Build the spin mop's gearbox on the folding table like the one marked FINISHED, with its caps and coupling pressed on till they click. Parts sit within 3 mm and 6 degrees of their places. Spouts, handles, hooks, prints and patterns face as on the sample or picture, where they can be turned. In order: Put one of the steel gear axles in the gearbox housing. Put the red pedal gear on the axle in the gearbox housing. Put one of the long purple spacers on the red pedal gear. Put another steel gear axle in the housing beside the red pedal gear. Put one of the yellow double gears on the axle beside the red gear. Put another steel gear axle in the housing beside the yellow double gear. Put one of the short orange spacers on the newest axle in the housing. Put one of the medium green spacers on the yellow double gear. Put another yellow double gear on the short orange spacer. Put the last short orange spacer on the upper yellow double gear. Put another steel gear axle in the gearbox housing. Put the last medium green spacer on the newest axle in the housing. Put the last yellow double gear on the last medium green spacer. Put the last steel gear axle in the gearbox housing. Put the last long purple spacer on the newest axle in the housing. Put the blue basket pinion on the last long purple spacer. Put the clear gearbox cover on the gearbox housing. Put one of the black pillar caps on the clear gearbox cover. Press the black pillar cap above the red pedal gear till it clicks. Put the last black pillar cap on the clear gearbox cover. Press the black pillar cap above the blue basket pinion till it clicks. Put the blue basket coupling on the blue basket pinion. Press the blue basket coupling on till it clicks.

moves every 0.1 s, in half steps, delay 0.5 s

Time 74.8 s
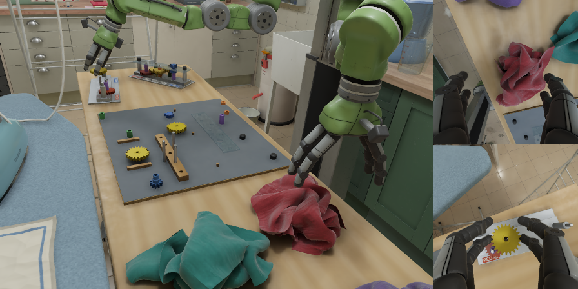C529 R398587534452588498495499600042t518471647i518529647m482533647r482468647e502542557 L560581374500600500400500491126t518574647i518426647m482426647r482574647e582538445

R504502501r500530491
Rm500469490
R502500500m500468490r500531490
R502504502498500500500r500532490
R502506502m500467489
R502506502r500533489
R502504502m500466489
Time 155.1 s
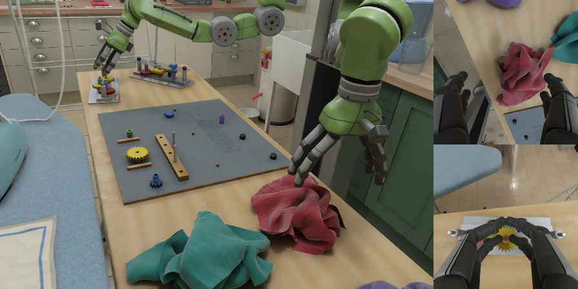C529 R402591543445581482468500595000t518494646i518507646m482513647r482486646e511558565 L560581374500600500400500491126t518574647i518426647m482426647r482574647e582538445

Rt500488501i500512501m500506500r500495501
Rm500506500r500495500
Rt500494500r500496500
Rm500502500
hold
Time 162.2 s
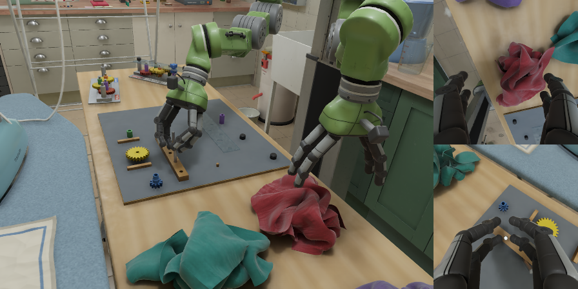C529 R481593415473581449411500546010t518486646i518512647m482514647r482487647e529548518 L560581373500600500400500491126t518574647i518426647m482426647r482574647e582537445

R500500502t500502499i500497498m500494498r500506498
Rt500506497i500490495m500488496r500512496
Rt500503498i500494497m500492498r500508498
hold
hold
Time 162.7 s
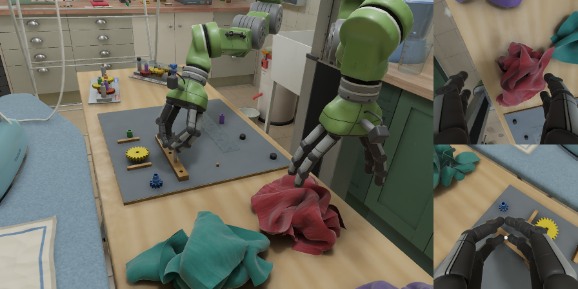C529 R481593415473581449411500546000t518492647i518506647m482511647r482489647e529548518 L560581374500600500400500491126t518574647i518426647m482426647r482574647e582537445

R501492504
R501484504
R499472504t500502499i500496498
R497462508
R490460521498506500500
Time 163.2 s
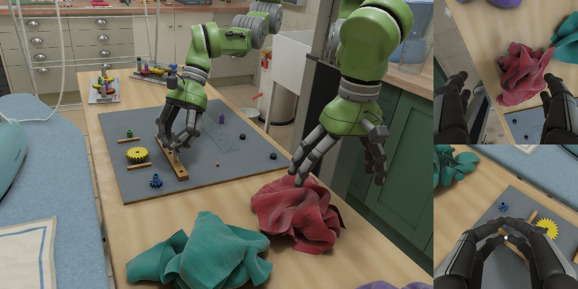C529 R481593415473581449411500546000t518492647i518505646m482510647r482490647e529548517 L560581374500600500400500491126t518574647i518426647m482426647r482574647e582537445

R480466537500510500500
R469472554500514500500
R461474564500518500500
R453480577500524500500
R447482586500526500500
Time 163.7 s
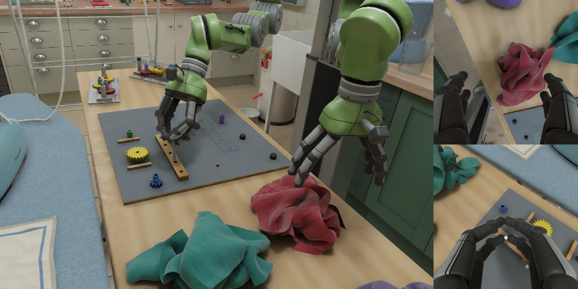C529 R480586416472581449412500547000t518492647i518505646m482510647r482490647e529546518 L560581373500600500400500491126t518574647i518426647m482426647r482574647e582537445

R444486594500528500500
R444488594502528500500
R442490594502528500500
R441490596500528500500
R441492596500528500500
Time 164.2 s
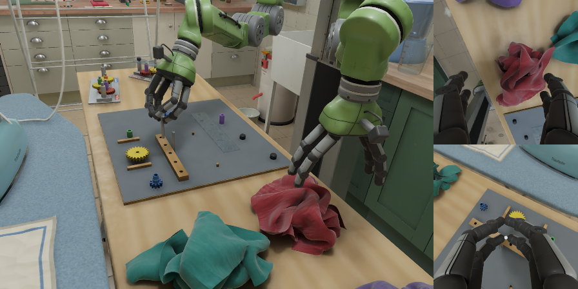C529 R467580436463581455423500564000t518492647i518505646m482510647r482490647e528549528 L560581374500600500400500491126t518574647i518426647m482426647r482574647e582537445

R441492596502528500500
R441492596502528500500
R441492596502528500500
R442492594500530500500
R441490596500530500500
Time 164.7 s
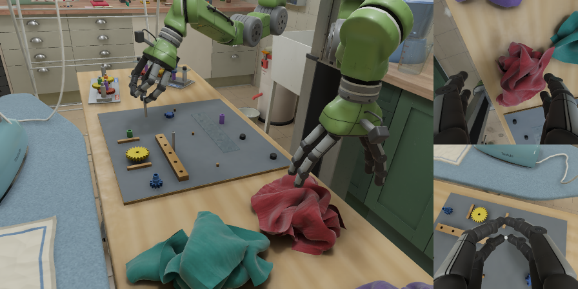C529 R453578458454581464439501579000t518492647i518505646m482510647r482490647e527551538 L560581373500600500400500491126t518574647i518426647m482426647r482574647e582537445

R443492596500528500500
R443492596502528500500
R444490594502528502500
R441490596500528502500
R441492596500528500500
